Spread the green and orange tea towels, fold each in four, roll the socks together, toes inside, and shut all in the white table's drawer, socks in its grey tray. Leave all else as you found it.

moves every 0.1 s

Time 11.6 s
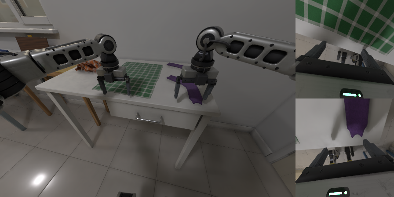C539 R546569333500600500600500493110e600524286 L463575349500600500600500493110e411530301 E504539

hold
R500498500 L500498500
R500493500e500493500 L500493500e500493500
R500486500e500486500 L500487500e500486500
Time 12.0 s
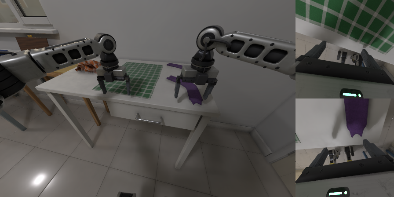C539 R546569333500600500600500493110e600525286 L463575349500600500600500493110e411530300 E504539

R500481500e500481500 L500481500e500481500
R500477500e500479500 L500476500e500479500
R500473500e499476500 L500473500e501476500
R500479500e500480500 L500479500e500480500
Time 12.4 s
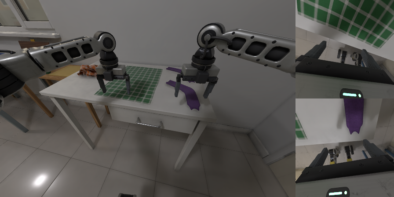C539 R546567334500600500600500492110e600524286 L463573349500600500600500493110e411530301 E504539

R500481500e500481500 L500481500e500481500
R500482500e500481500 L500482500e500481500
R500481500e500481500 L500482500e500481500
R500481500e500481500 L500481500e500481500
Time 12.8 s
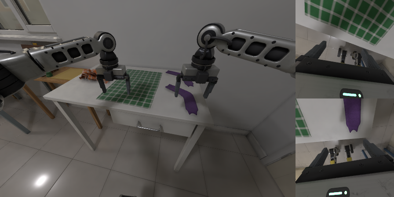C539 R546567333500600500600500492110e600524286 L463573349500600500600500493110e411529301 E504539

R500480500e500481500 L500480500e500481500
R500482500e500481500 L500481500e500481500
R500481500e500481500 L500481500e500481500
R500481500e500481500 L500482500e500481500
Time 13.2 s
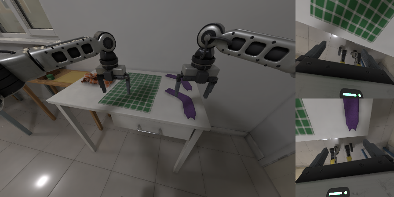C539 R546567333500600500600500493110e600524286 L463573349500600500600500493110e411530301 E504539

R500481500e500481500 L500482500e500481500
R500482500e500481500 L500481500e500481500
R500482500e500482500 L500481500e500482500
R500486500e501484500 L500485500e500484500
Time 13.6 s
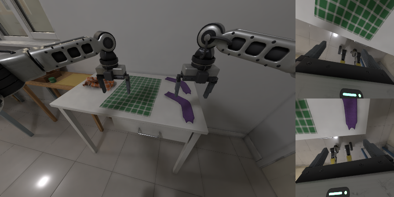C539 R546567333500600500600500493110e600523286 L463573349500600500600500493110e411529301 E504539

R500492500e501488500 L500492500e499488500
hold
hold
L500500500
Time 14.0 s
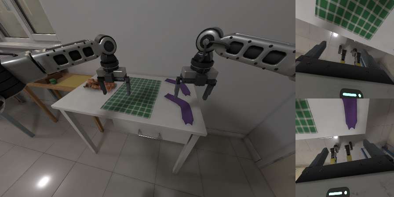C539 R547569333500600500600500493110e600525286 L463575349500600500600500493110e410530301 E504539

hold
hold
B500500502
B500500508
B499500518
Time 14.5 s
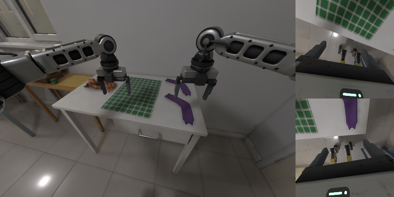C539 R546569333500600500600500493110e600525287 L463575349500600500600500493110e410530300 E504539

B499500528
L499500500 B499500537
R499500500 L499500500 B498500545
B498500553
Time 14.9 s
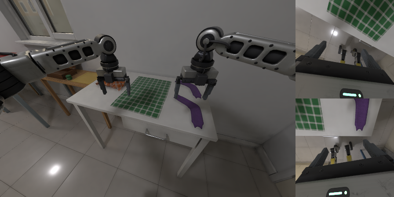C539 R546569333500600500600500493110e599525288 L463575349500600500600500493110e409530299 E504539

B498500560
R499500501 L499500500 B498500566
B497500571
B497500575
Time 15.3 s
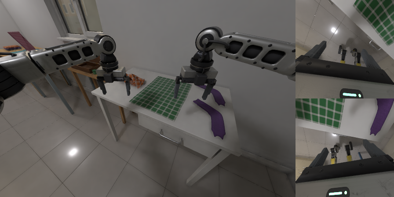C539 R546569334500600500600500492110e598525289 L463575349500600500600500493110e408530298 E504539

B497499579
B497499581
B497500581
B498500580
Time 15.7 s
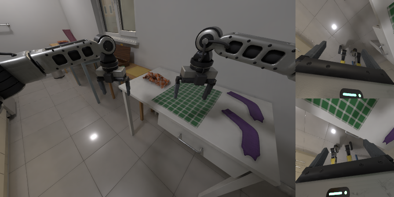C539 R546569334500600500600500493110e600525287 L463575349500600500600500493110e410530300 E504539

B498500579
B497500577
B497500573
B497500568
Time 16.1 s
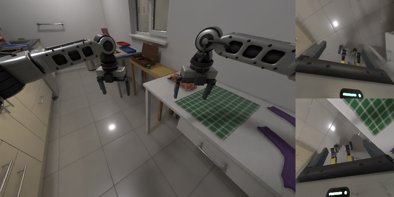C539 R546569334500600500600500493110e600525287 L463575349500600500600500493110e410530300 E504539

B498500562
B498500556
B499500549
B499500540
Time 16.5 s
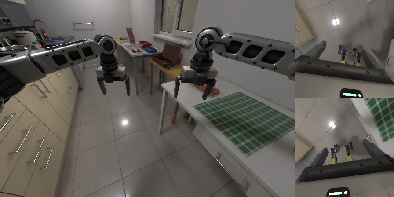C539 R546569334500600500600500493110e600525287 L463575349500600500600500493110e410530300 E504539

R501500500 L501500500 B499500531
B499500522
R501500499 B499500513
R501500499 L501500500 B502500505
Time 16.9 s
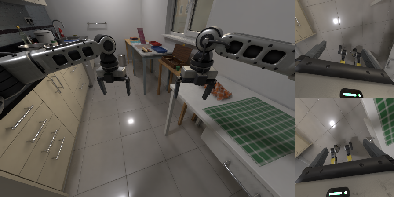C539 R546569334500600500600500493110e600525287 L463575349500600500600500493110e410530300 E504539

B510500502
L501500501 B522500503
B534500506
R500501502 B545500509
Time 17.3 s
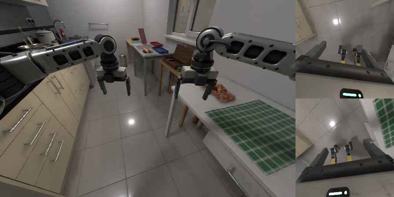C539 R546569333500600500600500493110e600525289 L463575349500600500600500493110e410530303 E504539

B554500510
B560500511
B563501512
B563501512
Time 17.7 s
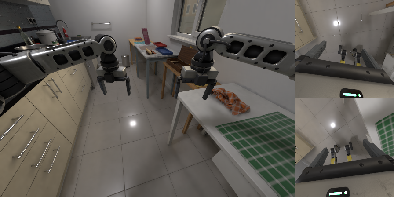C539 R546569333500600500600500493110e600525290 L463575349500600500600500493110e410530304 E504539

B561501512
B556501511
B548500509
B538500507
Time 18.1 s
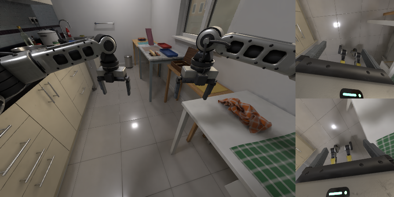C539 R546569333500600500600500493110e600524289 L463575349500600500600500493110e410530302 E504539

B527500505
B514500503
B504500499
B501500493
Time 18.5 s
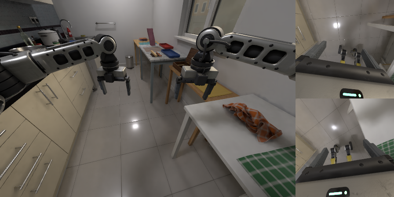C539 R546569333500600500600500493110e600525286 L463575349500600500600500493110e411530300 E504539

B503500485
B507500476
L501501501 B510500468
R501500500 B512500460
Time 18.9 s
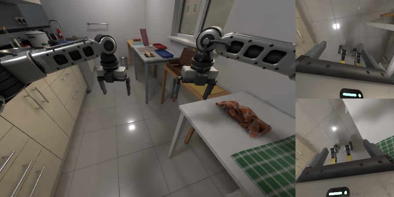C539 R547569333500600500600500492110e600525286 L463575349500600500600500493110e411530301 E504539

B514499453
R501500500 L501500500 B515499447
B517499441
B518499435
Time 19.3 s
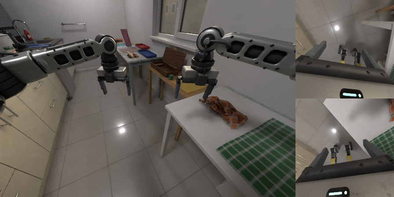C539 R547569333500600500600500492110e602525285 L463575349500600500600500493110e413530304 E504539

B520499430
R501500500 B521499426
L501500500 B522499423
B522498420
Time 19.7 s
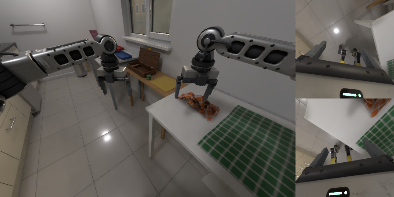C539 R547569333500600500600500492110e601525286 L464575349500600500600500493110e411530301 E504539

B523498418
B523498417
B523498417
R500500499 B523498418
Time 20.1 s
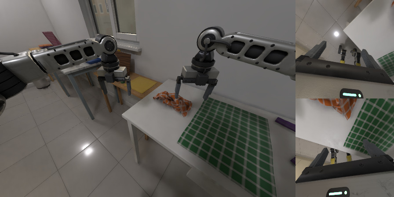C539 R547569333500600500600500493110e601525286 L464575349500600500600500493110e411530301 E504539

B523498420
B522499422
B521499425
B519499429
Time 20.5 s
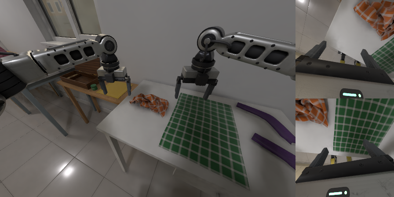C539 R547569333500600500600500492110e601525286 L464575349500600500600500493110e411530301 E504539

B518498433
R500500500 B517499439
B516499445
L499500500 B514500451
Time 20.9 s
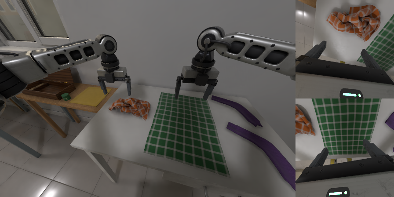C539 R547569333500600500600500493110e600525286 L464575349500600500600500493110e411530301 E504539

R499500500 B512500458
B509500466
L499500500 B507499474
B505500482
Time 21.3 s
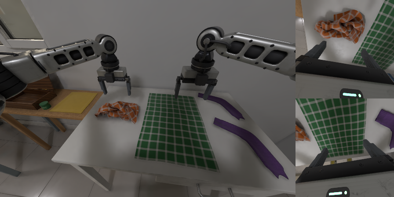C539 R547569333500600500600500493110e600525286 L463575349500600500600500493110e411530301 E504539

L499500500 B503500490
R498500500 L498500500
R499500500
hold
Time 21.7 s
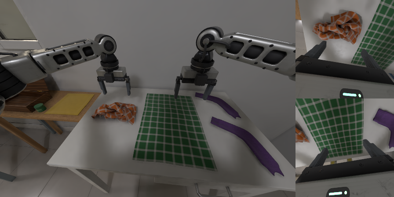C539 R546569333500600500600500493110e600525286 L463575349500600500600500493110e411530301 E504539

hold
R500500500 E499501
E493510
E484522
E480528
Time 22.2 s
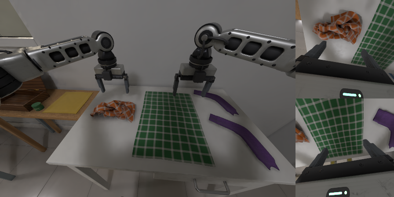C540 R545569334500600500600500494110e599524288 L461575349500600500600500494110e410529299 E504540

hold
hold
hold
hold
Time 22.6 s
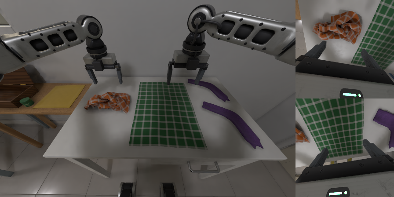C545 R538567337500600500600500500110e595522295 L454573347500600500600500500110e405528294 E500545

hold
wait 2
R498507512505516500494 L511505490500500500494
R495514525510532501489 L523511481500501500489
R494517529511538503500 L528513477
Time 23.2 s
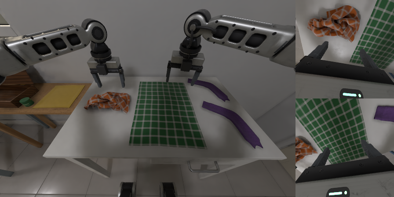C545 R537571344500600509595502470099e594523295 L460576342500600500600500500099e406529295 E500545

R494516529512538504494 L528513477500500500494
R495516529512538506500 L527512477500500500500
R495516529512538508494 L527513477499501500494
R494516529512537509500 L528513477
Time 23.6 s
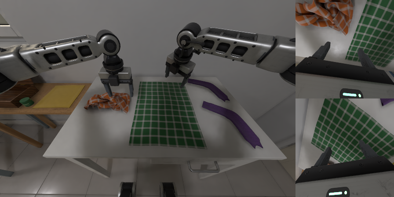C545 R535578357501597526563519425087e591527298 L472582332499600500600501499087e409531297 E500545

R494516529513537510495 L527513477500501499495
R494515529513536512500 L527512477e511503506
R494515529512535514494 L527512477500500500494e514502508
R494515529512535516500 L528512478
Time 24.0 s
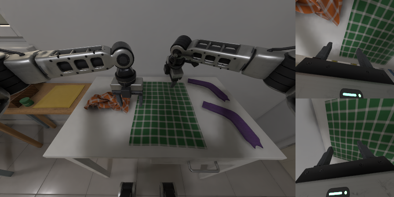C545 R532584369502591542511541410076e587532300 L484587322500600500600500498076e414533300 E500545

R495515529513535517494 L527513478499501500495
R494515529513533518500 L527513477
R494515528513532520495 L527513477500501499494
R494515528513532522500 L527512477
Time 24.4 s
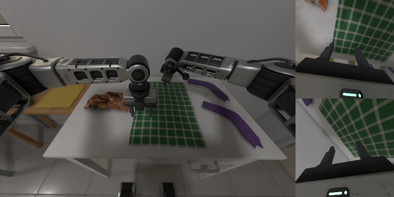C545 R530591382502582557455552427065e582540302 L496592312500600500600500497065e423536303 E500545

R494514529513531523494 L527512478500500500494
R494514529513530524500 L527513477
R494514528514529525495 L528513477500501500495
R494514528514528526500 L528512477
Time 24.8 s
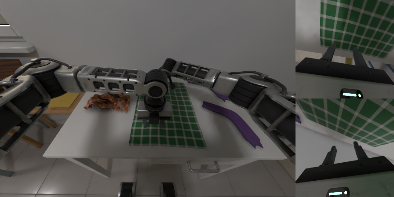C545 R527596393503572569417541461054e575549302 L506597303500600500600500496054e434540305 E500545

R495514528513526527494 L527512477500501500494e529506502
R495515528513525529500 L527512478e528506501
R495514525513522528500e474512500 L525512479e527507501
R496509515508514517500e482504501 L515508487
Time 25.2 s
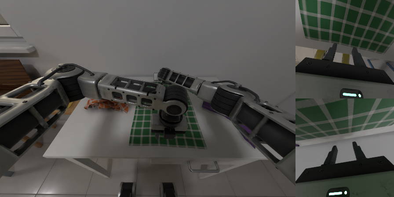C545 R525603404503560580400505500048e564557302 L518603293499600500600501496048e447543306 E500545

R499501506503505506500 L505502496500500499500
hold
L500499500
hold
hold
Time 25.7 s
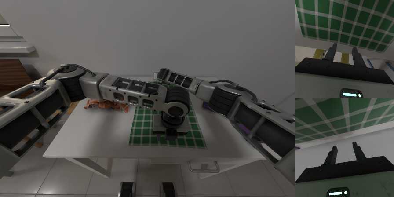C545 R525603406504558582400500505048e562557302 L519603292500600500600500496048e448544306 E500545

R500516500e493502499 L500517500
R500530500e485505499 L500532500
R499527500e486504499 L500529500
R500514500e492502500 L500517500
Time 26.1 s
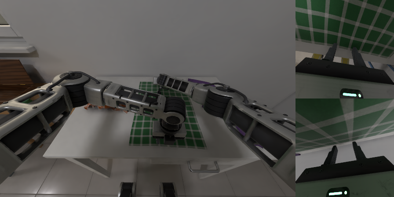C545 R525613406504558582400500505048e558558302 L519613292500600500600500496048e449549305 E500545

R500506500e496500500 L500511500
R500505500500500500490e497500500 L500509500500500500488
R499506500500500500490e496500500 L499506500
R498506500499500500490 L498505500499500500490
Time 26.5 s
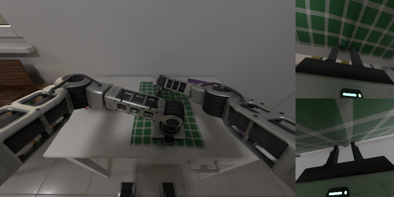C545 R525613407504557582400500505038e556558303 L519615293500600501600500496037e449550305 E500545

R497506500499500500490 L496505500499500500490
R497506500499500500490 L496505500500500500490
R497506499499500500490 L495505501500500500490
R497506499499500500490 L496505500499500500491
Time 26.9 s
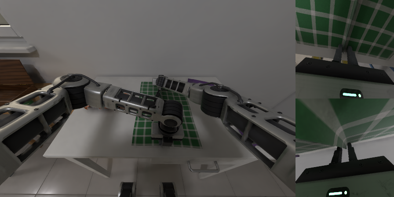C545 R524613407504556583400500505019e555558303 L518615293500600501600500496017e448550305 E500545

R497506499498500500491 L496505500499500501492
R497506499498500500495 L497505500
R497506499499500501495 L497505500
L497505500500500500495
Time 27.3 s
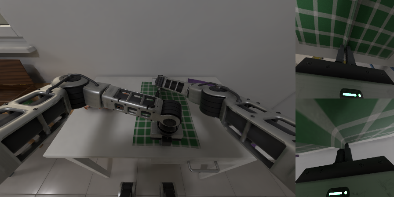C545 R523613407504556583400500505003e554558303 L518615293500600500600500495007e447550305 E500545

hold
hold
R499485499 L498482500
R497464499 L497460500
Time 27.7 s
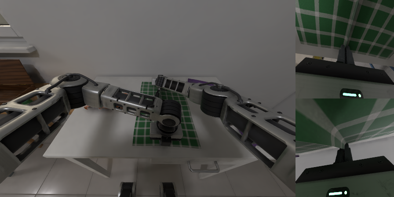C545 R522612406504557582400500505003e556557303 L517612292500600500600500495003e446549305 E500545

R493448500500500501500 L493447500
R485449499500499503500e508473506 L487448498e487470504
R475453499500499506500e499475505 L478452499499499501500
R468457498500499508500e492479504 L471457498
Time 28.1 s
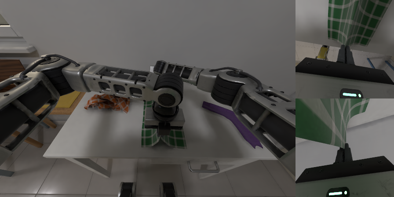C545 R516590406500557582400495504003e560546305 L511591292500600500600500496003e440537306 E500545

R462460497500499509500 L466461497500499500500
R460461498500499509500 L465463497500499500500
R459462498500499510500 L464464497
R460461498500499510500 L464465498500499501500
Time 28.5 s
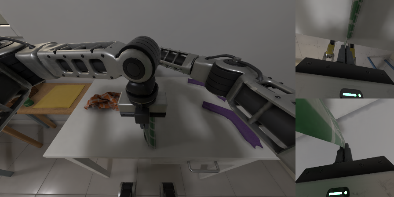C545 R501575405492557582401483503003e552539306 L499576291501600500600499497003e426529304 E500545

R460461497500499510500 L464465498500498501500
R465467497501499509500 L469469497e470474484
R491494498501499505500 L494495498499499503500e497479495
R520523500 L521523499499500506500e529497511
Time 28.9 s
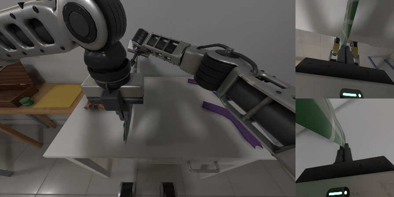C545 R486560404484554582405470501003e546534306 L485562290500600501600500499003e416520299 E500545

R536539502 L534538501500500507500
R535541501 L534540500500500505500
R530541499500499499500 L531541499500500503500
R529543499500500498500 L530542500501500502500
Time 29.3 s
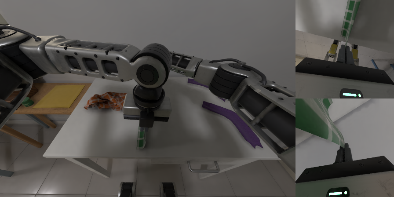C545 R501578404483554582405470500003e559543306 L500580290490600499600510499003e435526305 E500545

R530543500500500497500 L530543500501500502500
R530541500500500497500 L531542500500500502500
R532538500500500497500 L532539500
R534534500500500497500e516510496 L534534500500500501500
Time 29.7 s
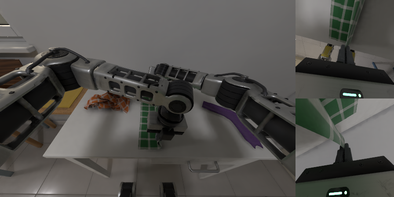C545 R512594403485555582404473501003e567552303 L511596290487599500599513499003e450535306 E500545

R535528499500500496500e517507495 L536528499e537522495
R537523499500500495500 L538524499
R538521499499500496500 L539521500
R537517500499500496529 L537518500501500499529
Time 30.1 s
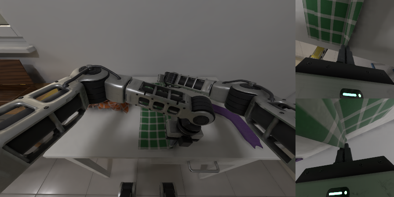C545 R528606403489556582402480501003e575555301 L527608289485599500599514499003e467543303 E500545

R524510500500500497500 L524511500
R509501500500500498522 L510501500500500499525
R503482500500500493500 L504482501500500494500
R506466499499499486504 L502466502500501489504
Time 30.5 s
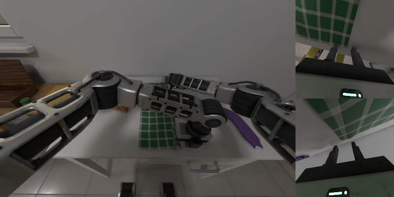C545 R537609403491557582401484501042e578554300 L535611289487599500599513499042e471544301 E500545

R510465494496496483500 L491466505500506490500
R513474488493493483500 L478474510500512493500
R515483484490490483500e516472498 L467483514499516497500
R515489481488488484500e516473496 L459489517499519499500
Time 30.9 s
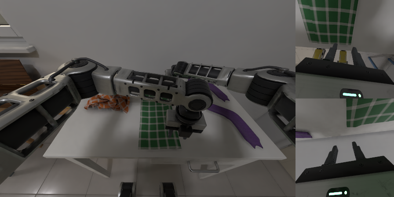C545 R542595399500565576401512490046e584542301 L527597293500600500599500483046e456539305 E500545

R516492480488486485500 L456492518500520500500
R516493480488485486500 L456492518500520501500
R516492480487485487500 L457492517500520501500e457490498
R516491480487485488500e512486494 L457492517500520500500
